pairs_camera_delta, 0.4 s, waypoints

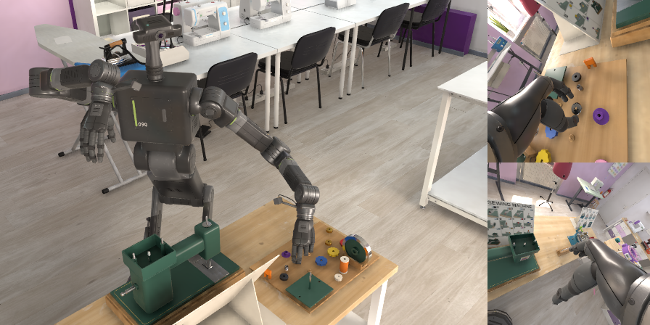R -409 -41 1498, 1 85 52, -16 52 -84, 96, tips 15 -12 123, 21 106 124, 4 106 125, -13 107 122, -28 104 102. L 193 332 1813, 1 85 53, 17 -52 84, 38, tips 15 -20 124, 24 -73 126, 6 -73 125, -10 -40 66, -22 -39 60. Base. Camera 1280, -1 -85 -52

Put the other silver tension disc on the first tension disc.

R: position x=+0 y=+0 z=+0 thumb thumb_x=+0 thumb_y=+0 thumb_z=+0 | L: position x=+0 y=+19 z=+12 rotation rx=-0.1 ry=+0.0 rz=-0.1 grip=+1 thumb thumb_x=+0 thumb_y=+0 thumb_z=+0 index index_x=+0 index_y=+0 index_z=+0 middle middle_x=+0 middle_y=+0 middle_z=+0 ring ring_x=+0 ring_y=+0 ring_z=-1 little little_x=+1 little_y=+0 little_z=-1 | base forward=+0 left=+0 turn_left=+0.0
